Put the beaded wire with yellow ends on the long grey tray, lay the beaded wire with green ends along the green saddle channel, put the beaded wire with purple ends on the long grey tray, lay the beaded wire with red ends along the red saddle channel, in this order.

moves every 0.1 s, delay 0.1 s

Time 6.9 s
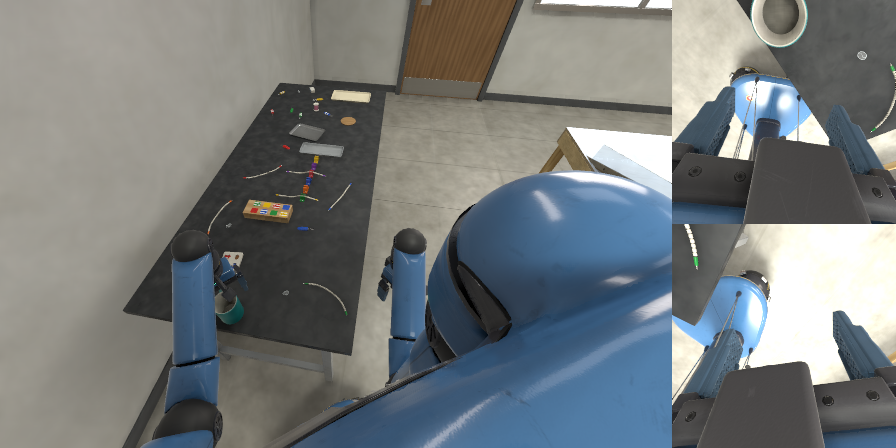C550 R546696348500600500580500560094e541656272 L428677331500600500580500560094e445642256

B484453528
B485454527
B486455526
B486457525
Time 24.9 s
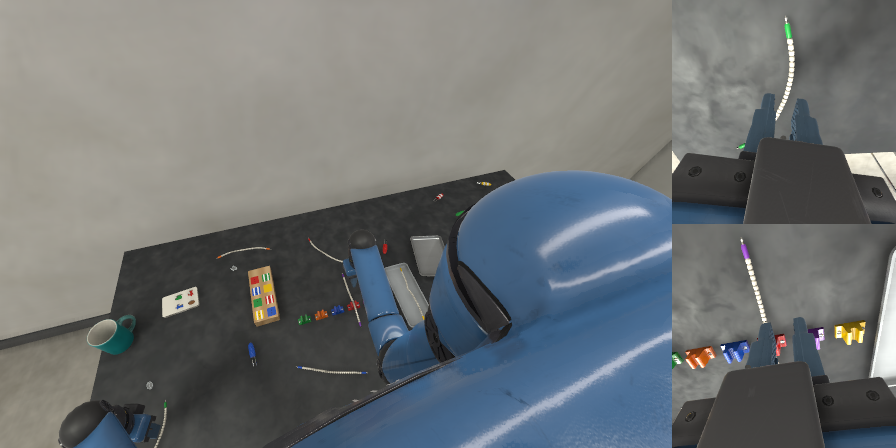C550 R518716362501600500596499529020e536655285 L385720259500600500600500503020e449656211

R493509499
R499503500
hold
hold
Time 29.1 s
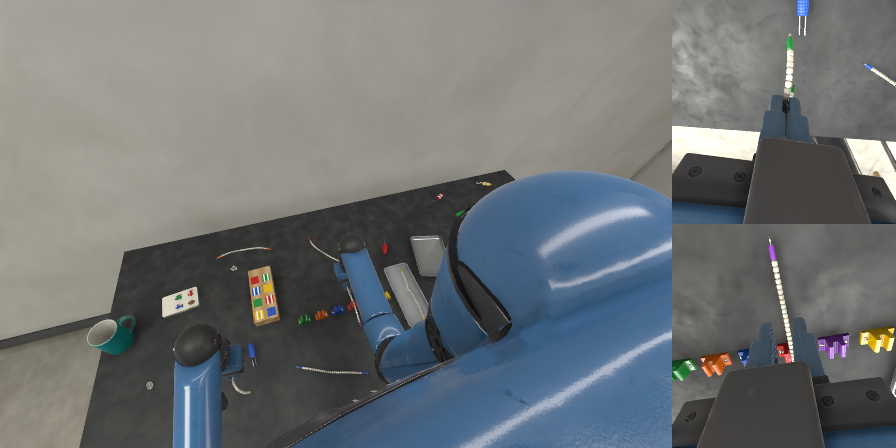C550 R513720362500600500596500529020e535655285 L441693289499600500598501520005e452656211

L544500528500497499500
L544500529500497499500
L543500529500497500500
L543501528501497500500
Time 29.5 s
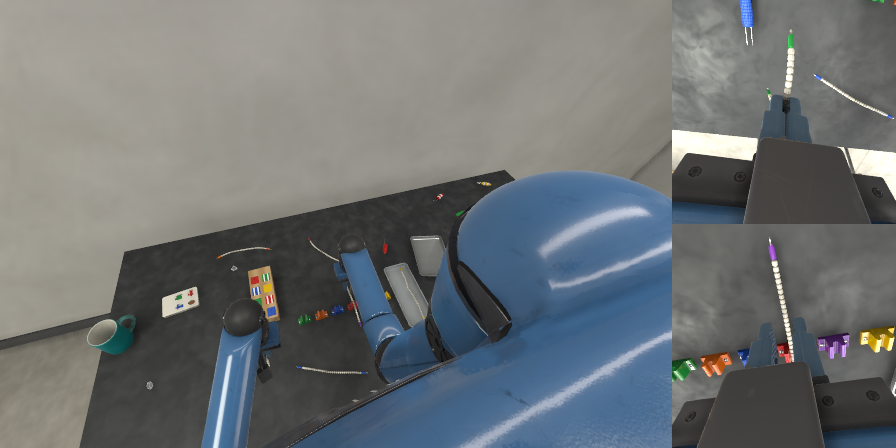C550 R513720362500600500596500529020e535655285 L460693301500600499597501524005e453654223

L542502527501497499500
L536504524500498499500
L530505520500498499500
L521505514
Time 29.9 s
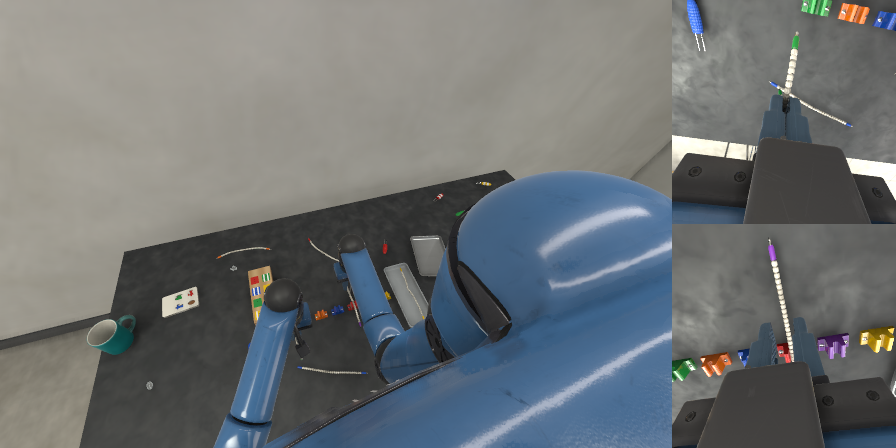C550 R513720362500600500596500529020e535655285 L476694312500600499596501528005e458651235

L514505508
L507503503
hold
hold
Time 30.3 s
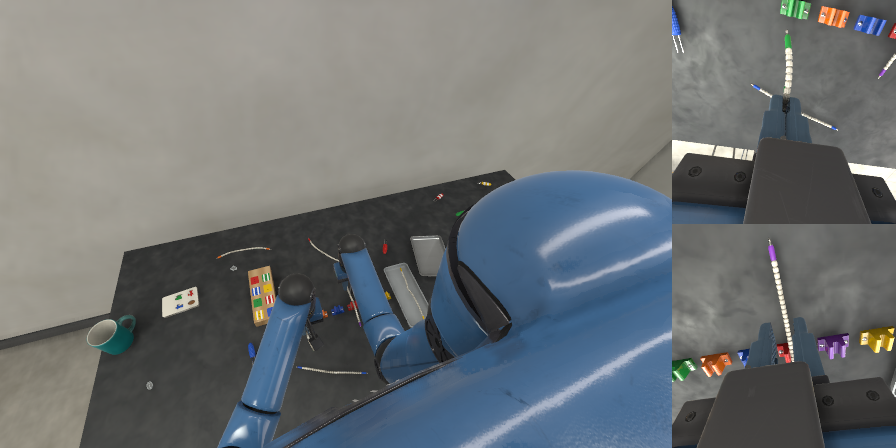C550 R513720362500600500596500529020e535655285 L482696316500600500596500529005e461649239

hold
hold
L499507504
L497515509
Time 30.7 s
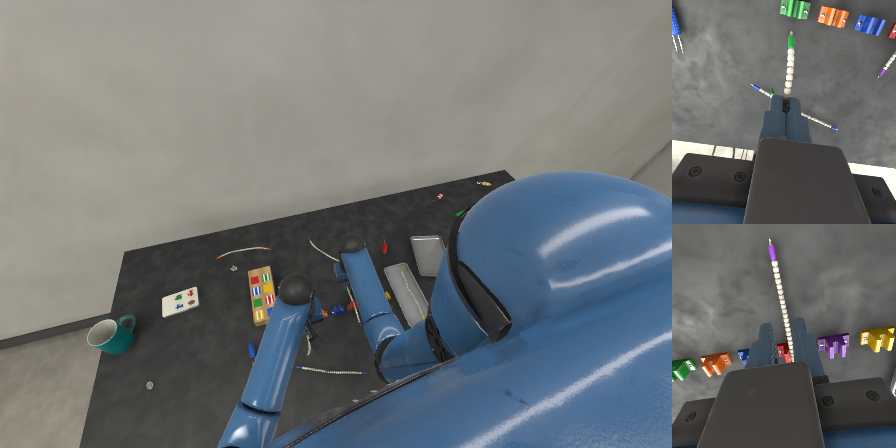C550 R513720362500600500596500529020e535655285 L482696316500600500596500529005e461649239

L495520517
L493521524
L491521528
L491521528
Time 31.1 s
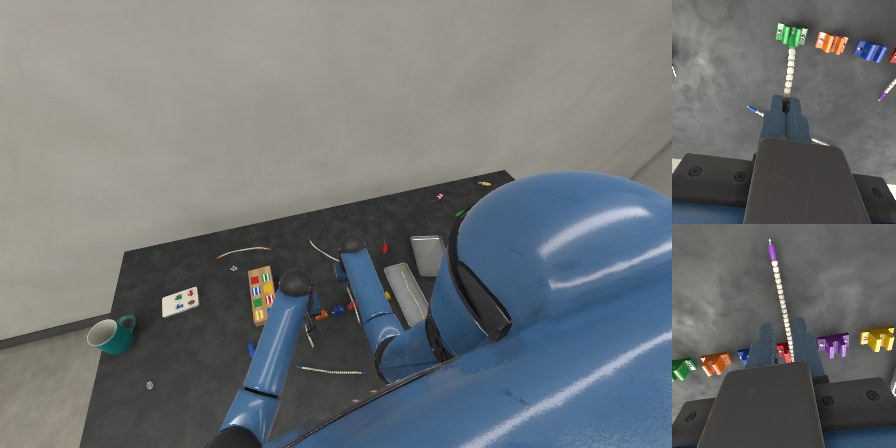C550 R513720362500600500596500529020e535655285 L479705324500600499596500529005e461647246

L492521526
L493521523
L494522520
L495521518
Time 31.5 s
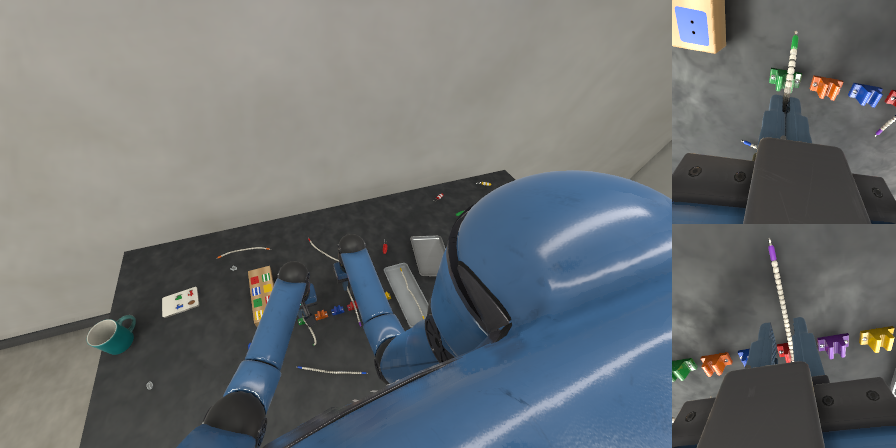C550 R513720362500600500596500529020e535655285 L476715335500600499596500529005e461640257

L496518514
L497514510
L499507505
hold
